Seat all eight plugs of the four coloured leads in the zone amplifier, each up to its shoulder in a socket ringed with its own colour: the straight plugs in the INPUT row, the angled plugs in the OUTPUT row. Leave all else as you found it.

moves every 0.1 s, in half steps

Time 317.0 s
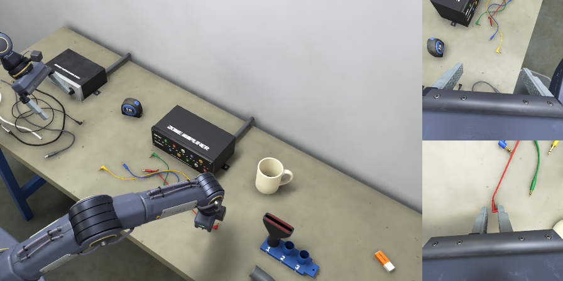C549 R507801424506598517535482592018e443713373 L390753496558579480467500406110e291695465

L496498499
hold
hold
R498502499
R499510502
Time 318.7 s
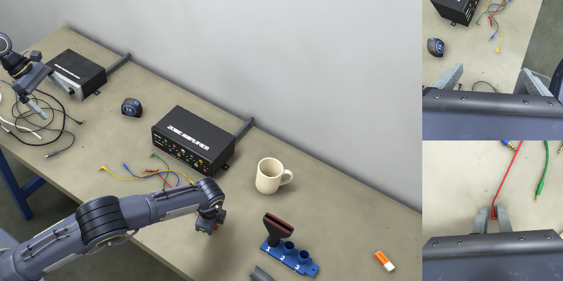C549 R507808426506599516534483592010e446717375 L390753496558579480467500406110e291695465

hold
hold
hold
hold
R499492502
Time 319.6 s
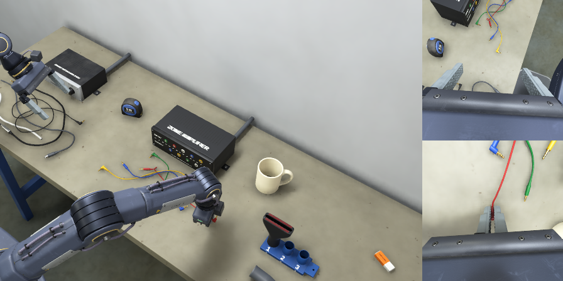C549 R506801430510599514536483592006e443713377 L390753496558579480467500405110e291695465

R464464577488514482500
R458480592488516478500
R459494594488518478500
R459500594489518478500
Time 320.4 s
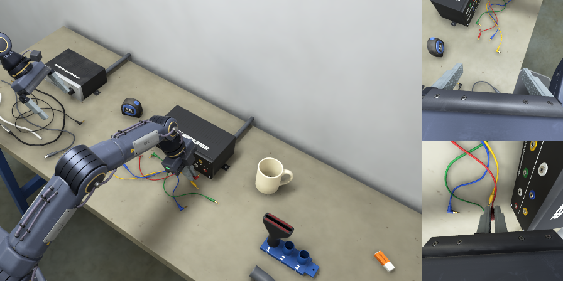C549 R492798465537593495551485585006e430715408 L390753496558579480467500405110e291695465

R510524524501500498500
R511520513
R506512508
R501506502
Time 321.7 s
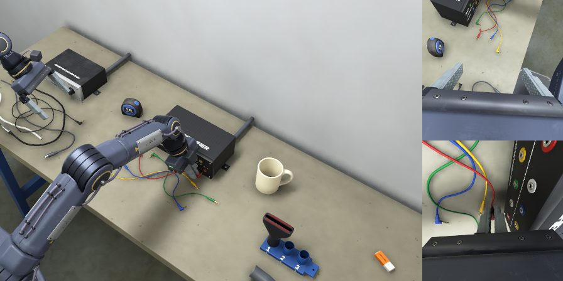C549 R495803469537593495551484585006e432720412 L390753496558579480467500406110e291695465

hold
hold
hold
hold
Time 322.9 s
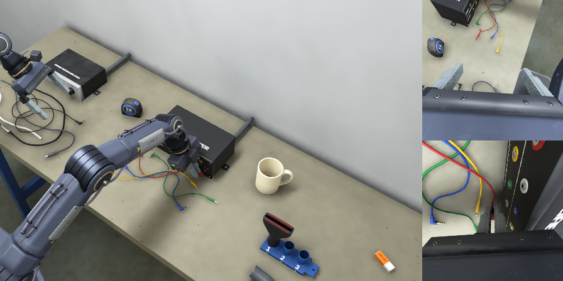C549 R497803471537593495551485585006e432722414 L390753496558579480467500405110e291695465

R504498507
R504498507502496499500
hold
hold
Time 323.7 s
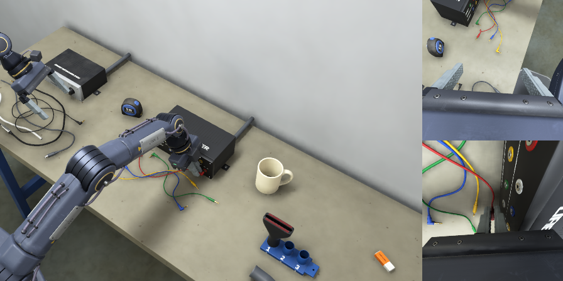C549 R497803472537593495551484585006e433724414 L390753496558579480467500405110e291695465

R497496497500502500506
hold
hold
hold
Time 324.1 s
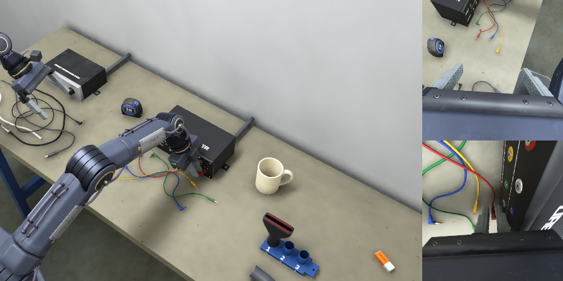C549 R497803472537593494551484585012e433723414 L390753496558579480467500405110e291695465

hold
hold
R495492496
R490484491500502500500
R489486478
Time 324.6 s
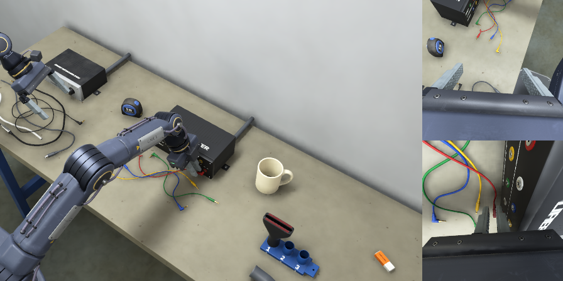C549 R496801471537593494552484584012e432722413 L390753496558579480467500406110e291695465

R493494467500500500488
R502504471
R509510482
R509508496
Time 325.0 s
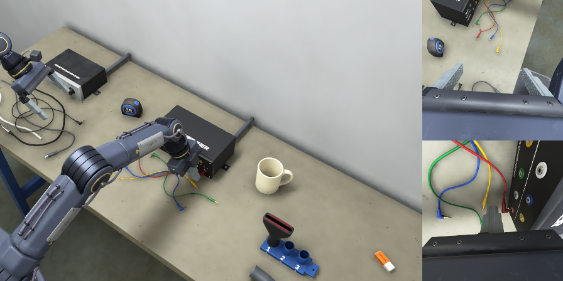C549 R496802466537593494552484584000e432719410 L390753496558579480467500406110e291695465

R507502506
R506498510
R508496508
R508498508
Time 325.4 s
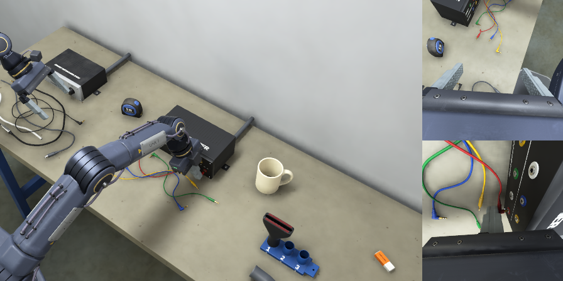C549 R498803468537593494552485584000e433721411 L390753496558579480467500406110e291695465

R509496511
R511496513
R511496513
R511496511
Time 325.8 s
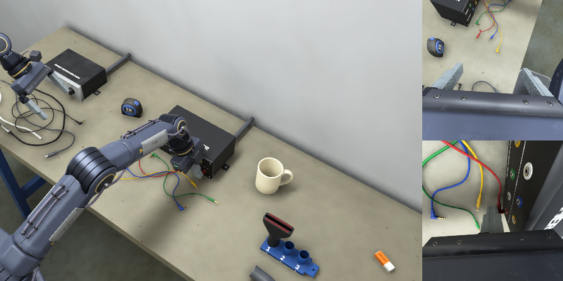C549 R499803469536593493552486584000e434723413 L389753496558579480467500406110e291695465

hold
hold
hold
R502496501
R496496493503498497518
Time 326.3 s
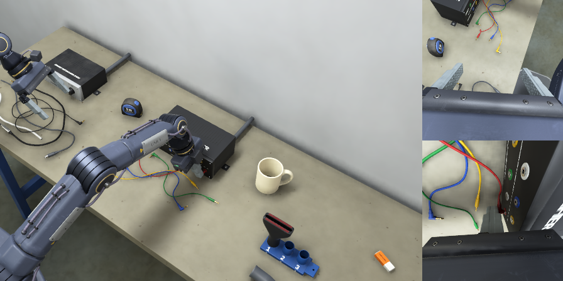C549 R499803469536593493552486584000e434723413 L390753496558579480467500405110e291695465

R488490482
R479484471
R479480471
R482480476
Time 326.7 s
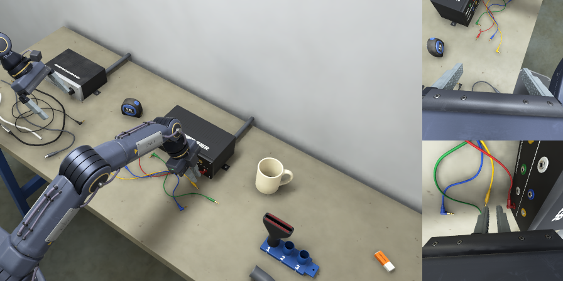C549 R495800464537593494551484584018e431717408 L390752496558579480467500406110e291695465

R489486487
hold
hold
hold
R499498498
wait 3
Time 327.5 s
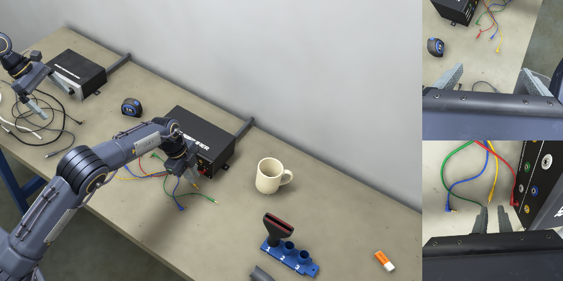C549 R495798463537593494551485584018e431715407 L390753496558579480467500406110e291695465

R485494510503502503500
R468490524508502508500
R443486546514504516500
R423488566519506522500
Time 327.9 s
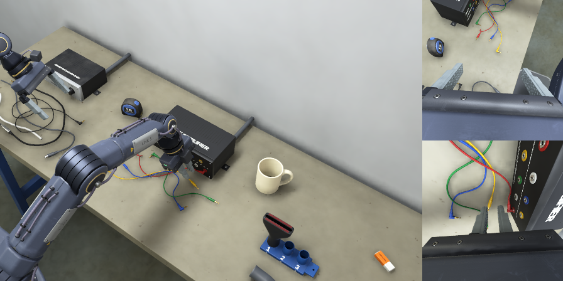C549 R488797468531595499554483582018e430714407 L390753496558579480467500406110e291695465

R408494576520506524500
R405500579522506527500
R414508571520506526500
R427518561517504521500
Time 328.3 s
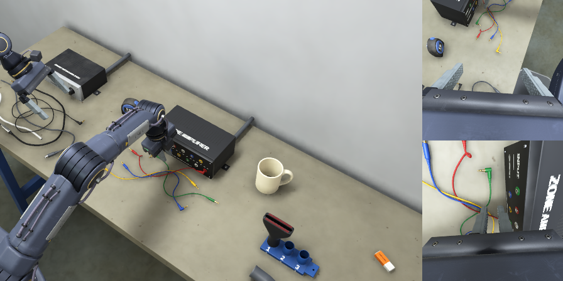C549 R469797485513598513561482577018e429716410 L390753496558579480467500406110e291695465

R451520540511502513500
R471518521506502508500
R487510509
R496504501501500502500
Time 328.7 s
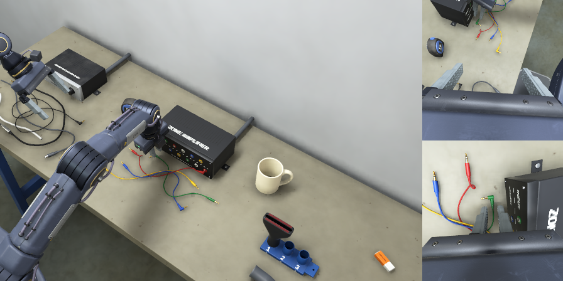C549 R462801491507598517563482575018e429718413 L390753496558579480467500406110e291695465

hold
hold
R500504500
R500512500
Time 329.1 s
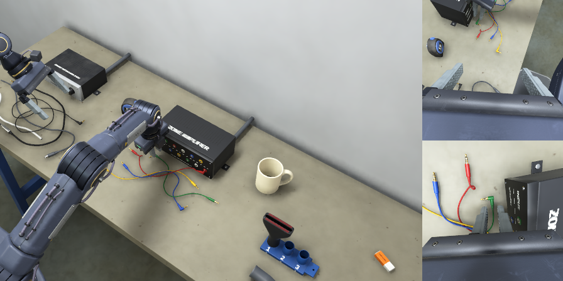C549 R462802492506598518563483575018e429718413 L389753496558579480467500405110e291695465

R502520501
R502522501
R499520502
R499516502
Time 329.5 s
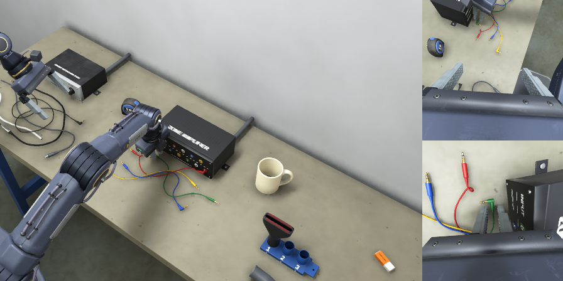C549 R462806492506598518563483575018e430721414 L390753496558579480467500406110e291695465

R499512502
R500508500
hold
R499502498502500501482
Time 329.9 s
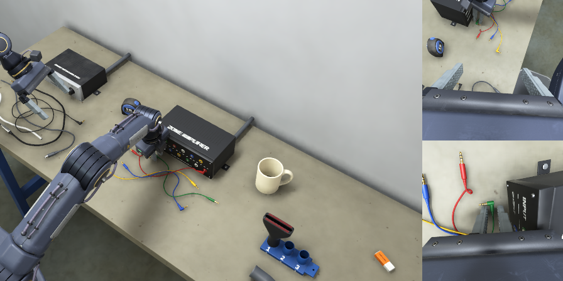C549 R462808493506598518563482575018e430721415 L389753496558579480467500406110e291695465

hold
R501502498500500500500
R500502500
hold
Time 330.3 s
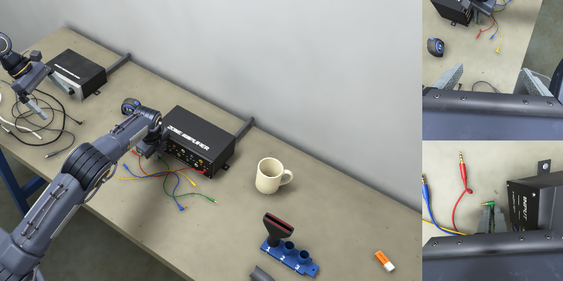C549 R462808493506598518564482575006e431721415 L390753496558579480467500406110e291695465

hold
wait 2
R499496498499514502500
R500492494499532504500
R500490492498554508500
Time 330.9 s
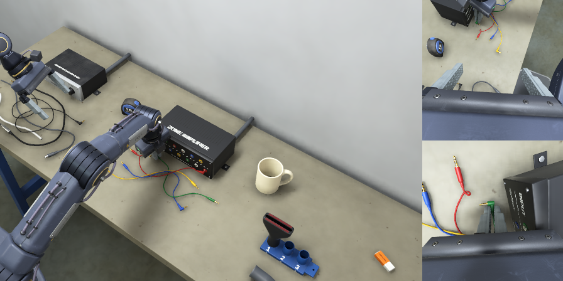C549 R462807492506598517576484564006e430721415 L390753496558579480467500405110e291695465

R499490487495570509500
R499494489495578509500
R499498487495582509500
R499498487496582507500
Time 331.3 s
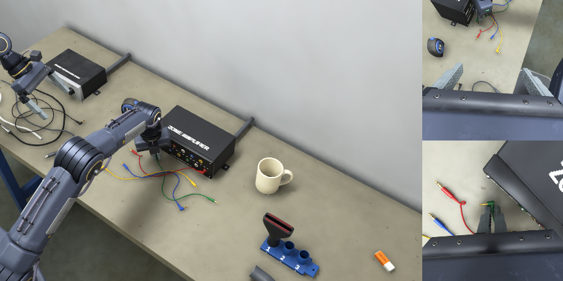C549 R462807490507599509599492511006e425720418 L390753496558579480467500406110e291695465

R499498487496584505500
R499498487497584503500
R499498487498584501500
R500498485498584499500
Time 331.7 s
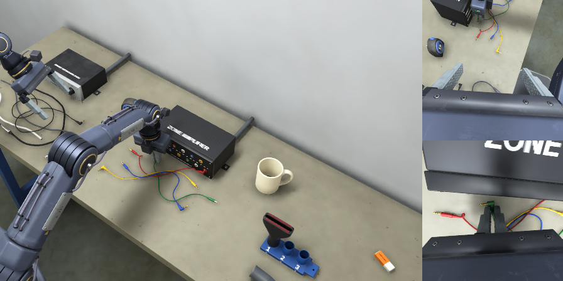C549 R462807488509600502587494451006e421721422 L390753496558579480467500406110e291695465

R499498487498584499500
R499500487499582498500
R501504490499574496500
R501506490499558498500
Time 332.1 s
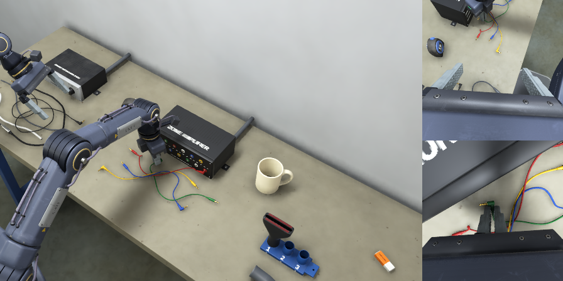C549 R463807485510599495546491411006e417722426 L389753496558579480467500406110e291695465

R500508492501538498512
R499506496501518498500
R499500498500506500500
R499500498
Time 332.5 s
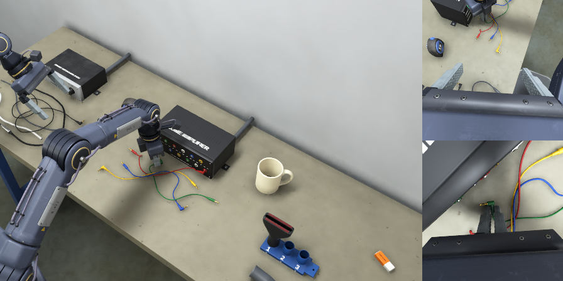C549 R463808485510599494534491406008e416722427 L389753496558579480467500406110e291695465

hold
hold
hold
hold
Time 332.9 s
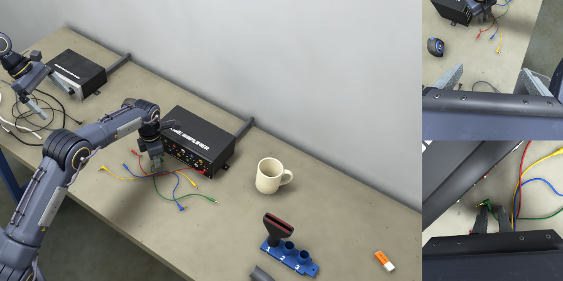C549 R463808485509599494534491406018e416723427 L389753496558579480467500406110e291695465

R498488499500496500500
R498476499500488500500
R498468499499462504500
R501468498498434508500
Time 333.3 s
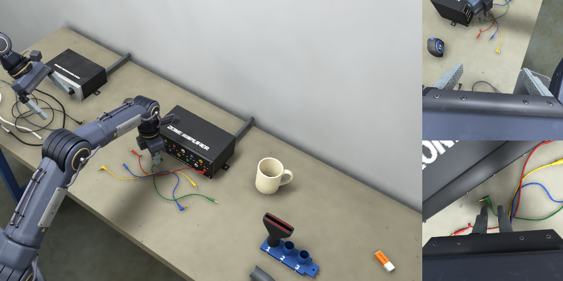C549 R462803485509600495553492415018e417721425 L389753496558579480467500406110e291695465

R505476497498414508500
R503488497500406508500
R501494498500402508500
R501498498500402506500
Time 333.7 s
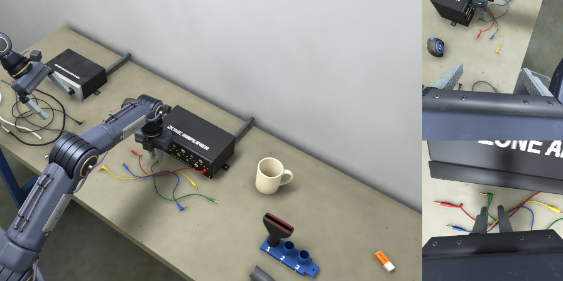C549 R463801485504600499595496471018e422720421 L390753496558579480467500406110e291695465

R501498498503400505500
R501498498503402505500
R501498498503402503500
R501500498505402504500
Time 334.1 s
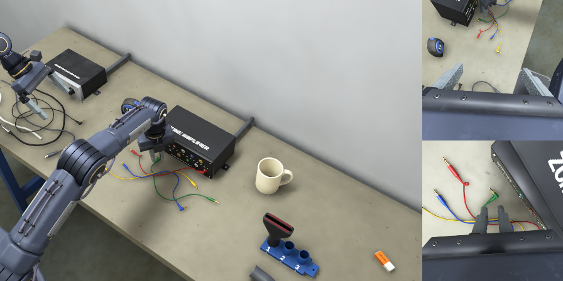C549 R463801485500600504591498542018e428720416 L390753496558579480467500406110e291695465

R501500498506400502500
R501498498508402500500
R500498500511400499500
R501498498509404498500
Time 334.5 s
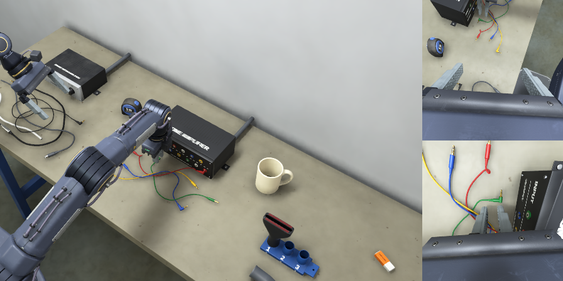C549 R464801485495600508538494592018e433722412 L390753496558579480467500406110e291695465

R501498498509402496500
R501500498512402495500
R501500498514402496500
R501498498514404496500
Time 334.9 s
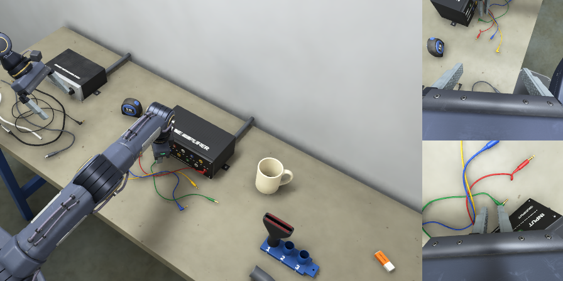C549 R464801485491599512466486593018e438724408 L390753496558579480467500406110e291695465

R501498498512422495500
R498498499510444494500
R498498499507470498500
hold
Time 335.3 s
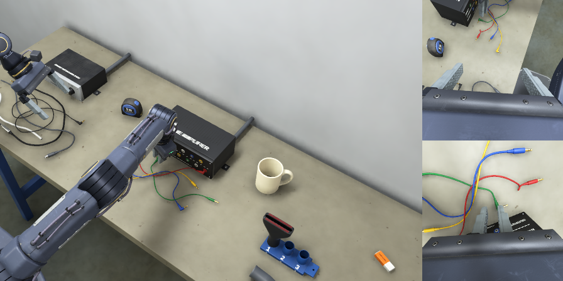C549 R464801485489598515436482575018e441726406 L390753496558579480467500406110e291695465

R501498498500500500500
hold
R498500499500498500500
R494506500500488500500
R491512504498476499500
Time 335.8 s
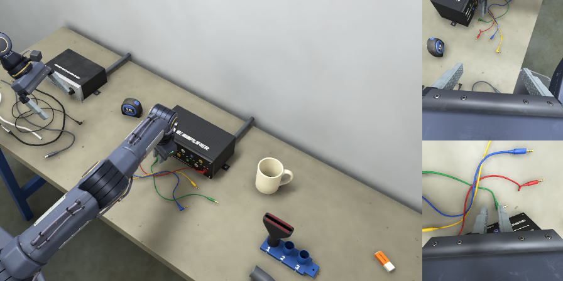C549 R464802485488598514433482572018e441726406 L390753496558579480467500406110e291695465

R488518507498470499500
R487522509499470502500
R490520506499480502500
R496518501
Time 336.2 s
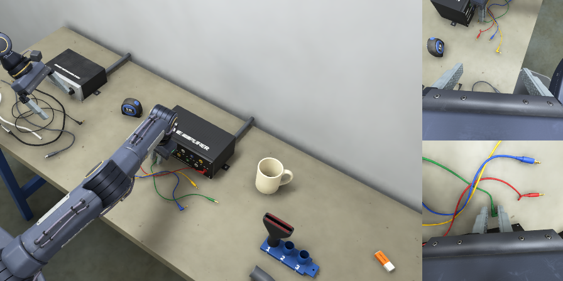C549 R462806487485598510421482558018e442731410 L390753496558579480467500405110e291695465

R496514499
R496512499
hold
R498506499500500500482
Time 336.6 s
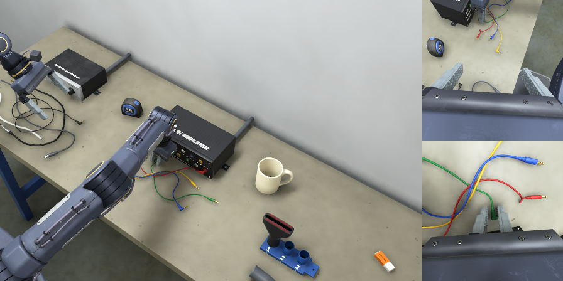C549 R461808487486598510420482558018e442732410 L389752496558579480467500406110e291695465

hold
hold
hold
hold
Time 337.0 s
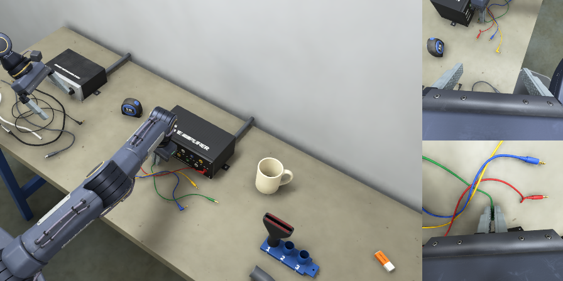C549 R462808487486599510420483558006e442732410 L390753496558579480467500406110e291695465

hold
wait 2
R496496499500504500500
R501486498499512498500
R508474492494528492500
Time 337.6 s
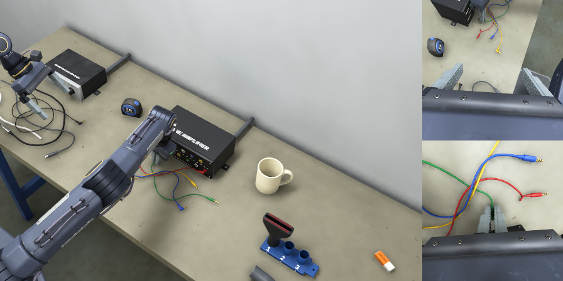C549 R462807487488599510424484563006e442731410 L390753496558579480467500405110e291695465

R514468487489544487500
R519470483488558482500
R524478482489568478500
R526484480492572477500
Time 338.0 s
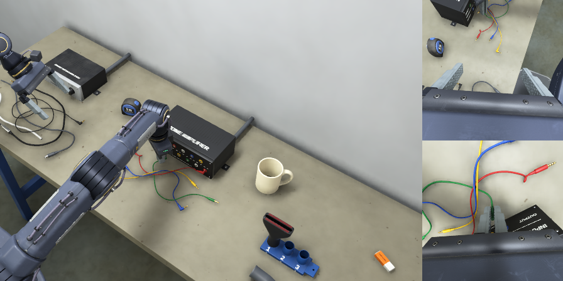C549 R467802483505600503459499591006e436724411 L390753496558579480467500406110e291695465

R524490480494572476500
R524494480499572473500
R524496480504572472500
R524496480506570471500
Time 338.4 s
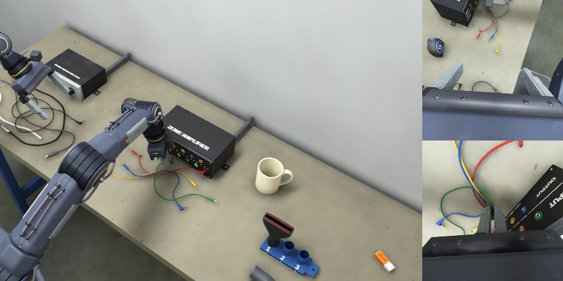C549 R473801479524597496513501599006e430719413 L390753496558579480467500406110e291695465

R526496480509568469500
R525498486510558472500
R522502494511548476500
R520508503508530486500
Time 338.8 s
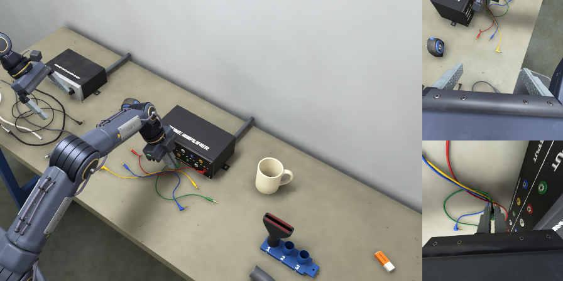C549 R478801477539591489549489586006e424718417 L389753496558579480467500406110e291695465

R516514511504514493500
R511512511
R506508508
R503502503
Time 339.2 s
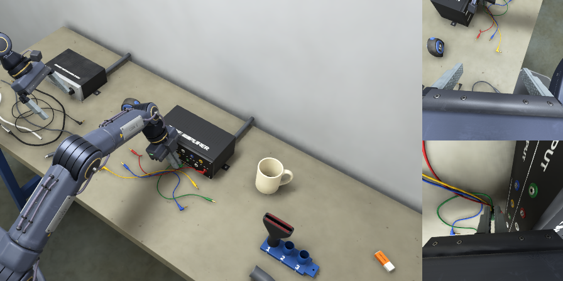C549 R480804480541591489552487584006e424721420 L390753496558579480467500405110e291695465

R500500500
hold
hold
R501498502502500501500
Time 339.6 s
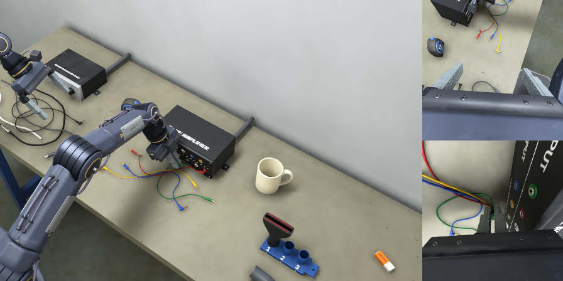C549 R480804480540591489552487584006e424722421 L389753496558579480467500405110e291695465

R503498505504500499500
R505498505504498499500
R507498506502498499500
R508498508502498499500
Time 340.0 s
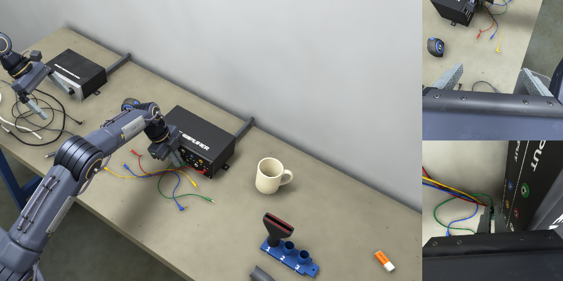C549 R482804482541591491551485584006e425722421 L390753496558579480467500406110e291695465

R506500508502498499500
R506498508502496499500
R504498507
hold
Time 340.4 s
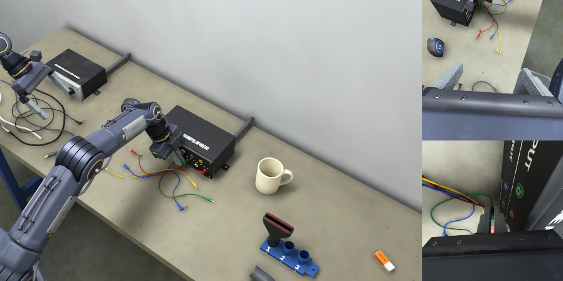C549 R483804483541591493550484585006e425723421 L390753496558579480467500406110e291695465

hold
hold
R500498500500502500500
R498498499499504502510
R497498497499502502506
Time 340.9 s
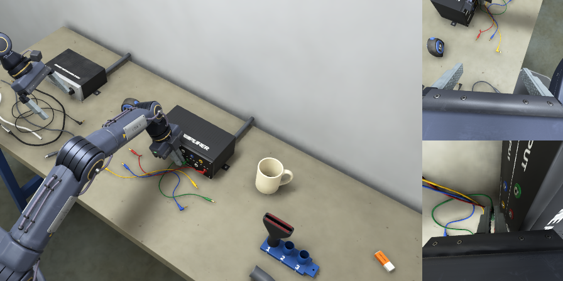C549 R483804483540591491552485584006e425724422 L390753496558579480467500405110e291695465

R497498497500500500500
hold
hold
hold
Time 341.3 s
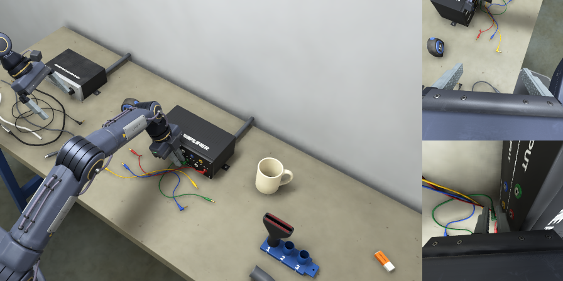C549 R483804483541591491552485584012e425724422 L390753496558579480467500405110e291695465

hold
R501498498
R499498498
R495492496
R490484493500498500500
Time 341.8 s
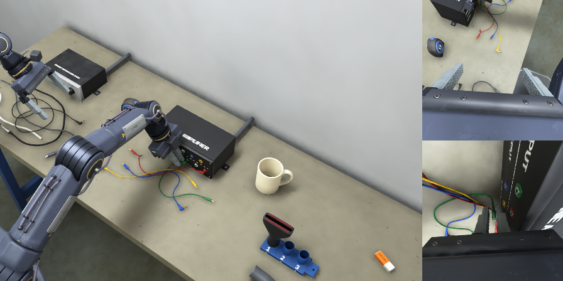C549 R482803483541591491552485584012e425723422 L390753496558579480467500406110e291695465

R489484480
R492492469500500500488
R500502471
R508508479
